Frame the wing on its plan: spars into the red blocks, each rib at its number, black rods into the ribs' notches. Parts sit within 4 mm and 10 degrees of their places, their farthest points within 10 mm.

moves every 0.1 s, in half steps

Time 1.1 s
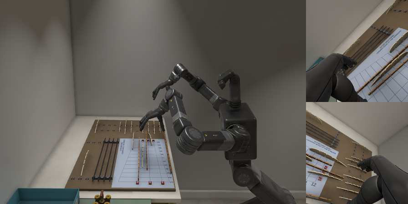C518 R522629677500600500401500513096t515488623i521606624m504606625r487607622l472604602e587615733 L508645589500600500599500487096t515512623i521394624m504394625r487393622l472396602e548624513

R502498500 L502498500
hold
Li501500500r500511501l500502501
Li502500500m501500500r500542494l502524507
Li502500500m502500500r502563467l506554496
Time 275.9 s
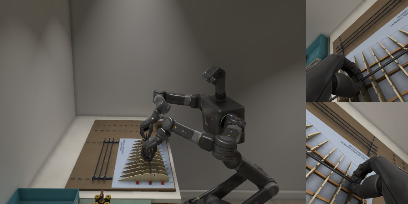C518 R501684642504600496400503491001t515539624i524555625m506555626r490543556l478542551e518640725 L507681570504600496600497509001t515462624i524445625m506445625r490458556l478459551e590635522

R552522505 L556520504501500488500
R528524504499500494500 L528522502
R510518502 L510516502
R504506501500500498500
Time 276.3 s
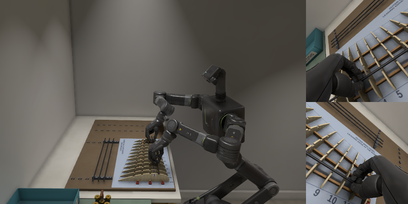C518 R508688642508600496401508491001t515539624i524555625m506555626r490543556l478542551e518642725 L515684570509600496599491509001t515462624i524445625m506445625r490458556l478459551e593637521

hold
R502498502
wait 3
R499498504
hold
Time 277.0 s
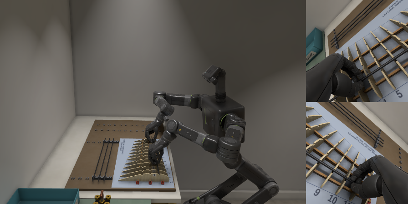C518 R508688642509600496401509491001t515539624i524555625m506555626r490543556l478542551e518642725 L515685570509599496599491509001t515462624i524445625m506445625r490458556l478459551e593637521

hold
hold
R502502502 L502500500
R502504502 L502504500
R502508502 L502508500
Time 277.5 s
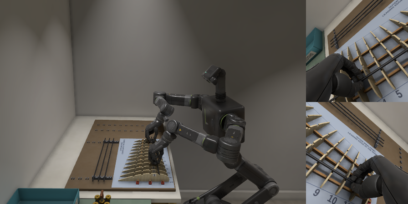C518 R508689642509600496401509491001t515539624i524555625m506555626r490543556l478542551e518642725 L515685570509599496599491509001t515462624i524445625m506445625r490458556l478459551e593637521

R502508502 L502510500
R502510502 L502510500
R502510502 L502510502t500489496m500505497r500499500
R502512502 L502510502
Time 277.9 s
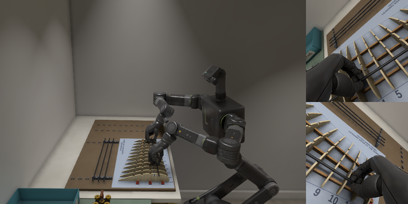C518 R508691642509600496401509491001t515539625i524555625m506555625r490543556l478542551e518643725 L515688570509600496599491509001t515461624i524445625m506445625r490457556l478459551e593638521

R502510502 L502510502
R502510502 L502508500
R502506502 L502504500
Rt501513496i498494498
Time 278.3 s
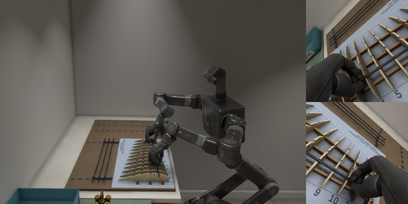C518 R508691642509600496401508491001t515539625i524555625m506555625r490543556l478542551e518644725 L515688570509600496599492509001t515462624i524445625m506445624r490457556l478458551e593638521

R500498502 L500498502
hold
hold
hold
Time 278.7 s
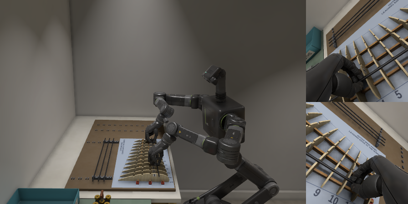C518 R508691642509600496401509491001t515538625i523555625m506555625r490543556l478542551e518644725 L515688570509600496599491509001t515462624i524446625m506446624r490457556l478458551e593638521

hold
L502500500
Rt500507498i499497499m500497499 Lt500494498i500503499m500502499
Rt500501500i500499500m500499500 L502498500t499500500i500501500m500501500
R502498502t500499500i500501500m500501500 Lt500501500i500499500m500499500
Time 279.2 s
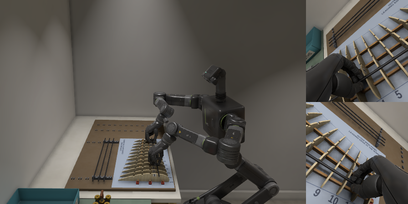C518 R508691642509600496401509491003t515537625i523555625m506555626r490543556l478542551e518644725 L515688570509600496599491509003t515463624i524445626m506445625r490457556l478458551e593638521

Rt500499500i500502500m500502500 L504496501t500501500i499498500m500498500
R503496503t500498500i500503500m500503500 Lt500502500i500497500m500497500
R503494503t500498500i500503500m500503500 L502494502t500503500i500497500m500497500
R502490502t500495499i500504500m500504500r500500503l500499503 L502488502i500497500m500497500
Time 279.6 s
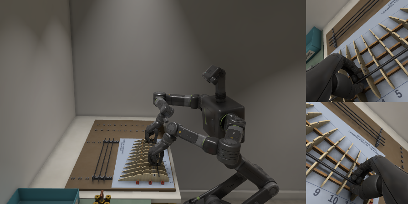C518 R508691642509600496401509491008t514535625i523558625m506559626r490543556l478542551e518644725 L515688570509599496599491509009t515466624i524442625m506442625r490457556l478458551e594638520

R502482502t500496499r500499504 L502480502t500502500i500497500m500497500r500500503l500501503
R494468501t500498499r500498507l501498506 L494466501r500503506
R484448497502500502500l500499503 L482450498500500502500r500501504l501503504
R457444491500500508500i501501500r500500503 L453446492500500508500i500499500m500499501r500502505l501501504
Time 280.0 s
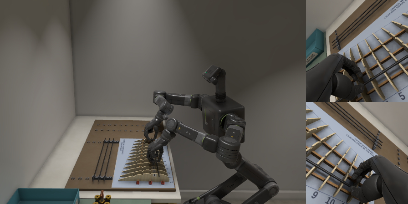C518 R506684642508600497401508491013t515532624i523561625m506561626r490541563l478540556e518641725 L513681570508600496599492509013t515467624i524439625m506439625r490459561l478461555e593637521

R422452483501502515500r500500502l500500502 L418460484501502513500r500501505l501501504
R393470476500502516500r500500502 L386480477500502516500r500502503l500499503e452496522
R375482473500502518500 L371494474502502519500r500500502l500500502
R373492474500502520500r500500502l501500501 L367500473502502521500
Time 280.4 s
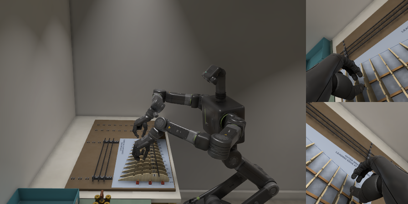C518 R488679638499600497400499492014t515532624i524561625m506561626r490541565l478540558e517637720 L494677566500600497600501508014t515467624i524439625m506439626r490460565l478461559e584635525

R375502473501504523500l501500501 L369508471501502523500
R375508473501504523500 L369512471499502522500
R375518473501502523500l500499501 L369520471501502523500e434522547
R378522475500502520500 L375524474502502521500
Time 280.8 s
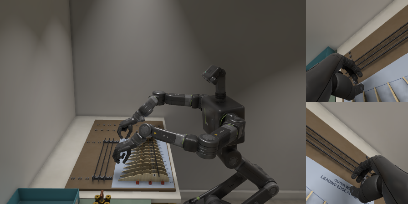C518 R463680632486599499401486494014t515532624i524562625m506561626r490541566l479539559e516638712 L468680560487599498599513506014t515467624i524439625m506439626r490460566l478461559e572640533

R391526476500502518500 L386526477500502520500
R416526482500502516500 L414526483499502516500
R451532489 L447528488499500512500
R480528498499500506500 L479524495
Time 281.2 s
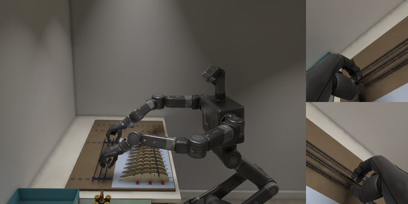C518 R446687628477597500403477495014t515532624i524562625m506561626r490541566l478539559e516642702 L450686556477597499597523505014t515467624i524439625m506439626r490460566l478461559e563644541

L494514501
hold
hold
R502500500
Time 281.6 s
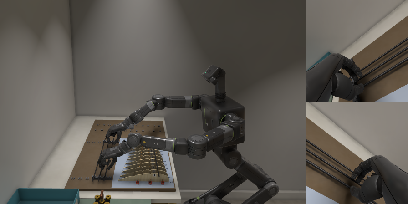C518 R445688628476597499403476495014t515532624i524562625m506561626r490541566l478539559e516643702 L449688556476597499597524506014t515467624i524439625m506439626r490460566l478461559e562646542

R502502500 L502500502
R500510500 L502510502
R500522500500502502500 L501522504500502500500
R502530500 L501530504
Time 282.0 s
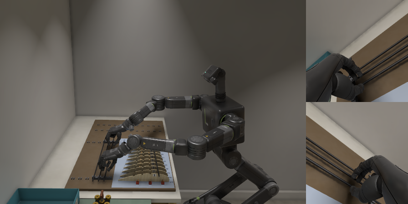C518 R445691628476597499403476495014t515532624i524562625m506561626r490541566l478539559e516644702 L449691556476597499597524505014t515467624i524439625m506439626r490460566l478461559e562647542

R502528500 L502528502
R502516502 L502516502
hold
hold
hold
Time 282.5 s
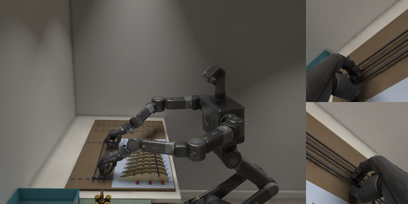C518 R445694628475597499403475496014t515532624i524562625m506561626r490541566l478539559e516646701 L449694556476597499597524505014t515467624i524439625m506439626r490460566l478461559e562649543

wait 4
R504496501
hold
hold
hold
Rt500502500i500498500m500496499 Lt500497500i500503500m500503500
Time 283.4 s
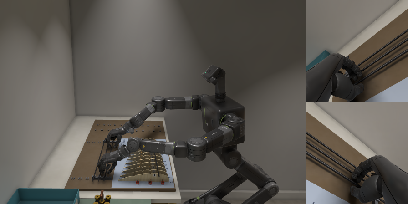C518 R445694628475597499403475496014t515532624i524562625m506561626r490541566l478539559e516646701 L449694556476597499597524505014t515467624i524439625m506439626r490460566l478461559e562649543

Rt500504500i500495500m500494499 Lt500495500i500505500m500506500
Rm500495500 Lt500495500i500505500
Rt500504500i500495500m500496500 Lt500495500i500506500m500506500
Rt500504500i500495500m500501500 Lt500497500i500506500m500506500
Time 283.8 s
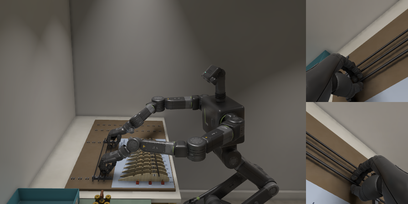C518 R445694628475597499403475496006t515536624i524557625m506556625r490541566l478539559e516646701 L449694556476597499597524505004t515463625i524444626m506444626r490460566l478461559e562649543

R502498502t500504500i500495500m500501500 Lt500498499i500502499m500502499
Rt500501499i499499499m500498499 Lt501493498i499502499m500503498
Rt501505498i498497498m500495499r500500498l500501499 Lt501489496i499503498m499504497r500500497l501500498
Rt501510497i498495498m499494498r500500497l501500497 Lt502487496i499505498m499506497
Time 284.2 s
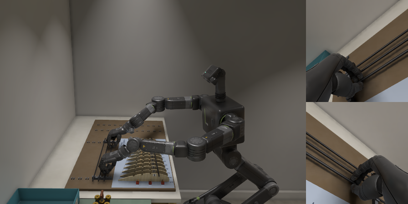C518 R445694628475597499403475496003t515537624i524555626m506556625r490541566l478539559e516646701 L449694556476597499597524505002t515463625i524445626m507445626r490460566l478461559e562649543

Rt501511497i499494498r500500497l501501497 Lr500500497l501499497
R502496502m500494498r500500497 Lr500500497
R502488502r500500497l501501498 L502488502t501489496r500500497l500500498
R502478502m500494497r500500497l500500498 L502478502r500500497l500500498
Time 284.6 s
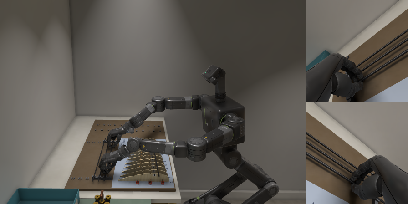C518 R445694628475597499403475496001t515538624i524554625m507555626r490541562l479540556e516646701 L449694556476597499597524505001t515462624i524445625m506445626r490460561l479460556e562649543

R502468502r500500497l500500498 L502468502
R502468502 L503468503r500499497l500499498e498482502
R502478502r500501497l500501498 L503476503
Ll500499498
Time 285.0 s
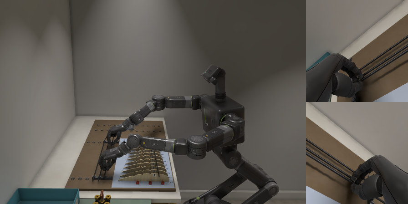C518 R445689628475597499403475496001t515538624i524554625m507554625r490541560l479540554e516643701 L449689556476597499597524505001t515462624i524445625m506445626r490459558l479460553e562646542

Lr499499498l500499498
Rr500501498l500501498
L502496500
R512494503 L510492502i498506498r500498499
R526490504498500498500 L524488503
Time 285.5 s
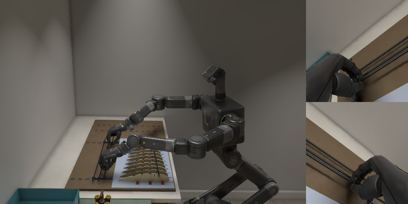C518 R445689628475597499403475496001t515538624i524554625m507554625r490542556l478542551e516643702 L449689556476597499597524505001t515462624i524445625m506445626r490458556l478458551e562645542

R548482504499500496500 L548480504499500496500
R572476506497500493500 L574472506497500493500
R597472507498498491500 L599464507498500491500
R612470510498500489500 L615464509498500489500e572474442
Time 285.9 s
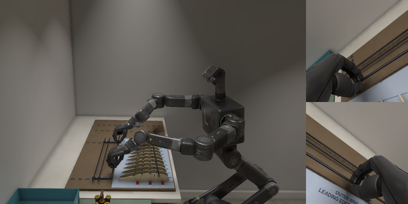C518 R457685628479598498402479496001t515538624i524554625m507554625r490542556l478542551e516641707 L462684557479598498598521505001t515462624i523445626m506445626r490457556l478458551e571643534

R625474509499500487500 L623468509499500487500e578474445
R629484510499500487500 L629476510499500487500e581478450
R629494510499500487500 L629488510499500487500
R627504509499500487500e500510510 L627498509499500485500
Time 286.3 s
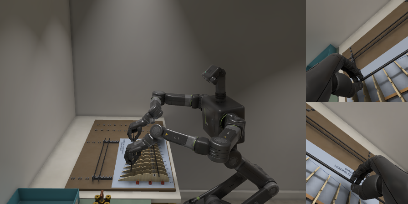C518 R478682629485599497401484496001t515538624i524554625m507554625r490542556l478542551e516638712 L482680558485599497599515505001t515462624i523445626m506445626r490457556l478458551e586639524

R617510509499500487500 L615504509497500487500
R596516509498500489500 L596508509498500489500
R566518506500500492500 L568514507500500492500
R540524505 L540520505
